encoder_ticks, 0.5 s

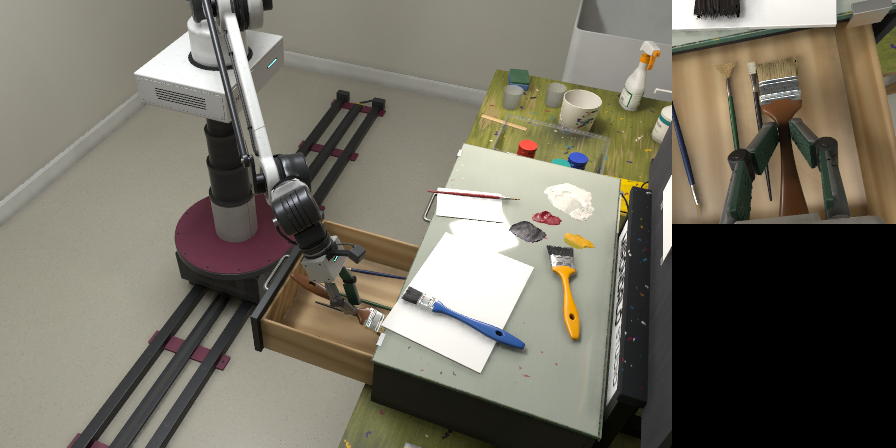R joints 51 71 121 22 72 127, 704 -679 85, 47 -1 -88, -2 -100 0, 14. Torso joints 391. Camera 953 -1432 1051, -26 68 -68, 93 36 1
2623,2853,3421,2297,2871,3492,14,391

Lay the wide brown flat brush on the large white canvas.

2622,2684,3467,2332,2830,3507,0,391
